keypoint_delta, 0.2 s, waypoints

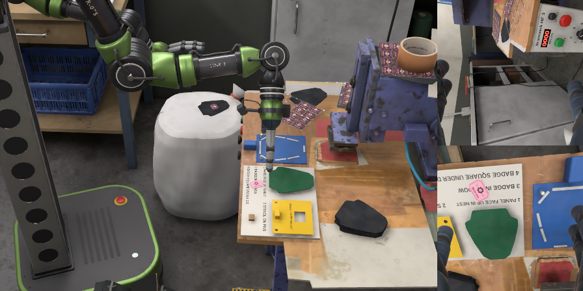R 123 1015 1180, 0 100 0, 5 0 100, 126, tips 0 -75 146, 12 74 147, -12 74 147. L -87 1014 1561, 95 31 -4, -31 95 1, 126, tips 0 75 145, 12 -74 147, -12 -74 147. Base. Camera 1110, -1 65 76, 100 1 0

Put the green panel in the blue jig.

R507512491500499516499499484t500512500i500488500m500488500 L500500500500500500500500500t500500500i500500500m500500500 B500500500
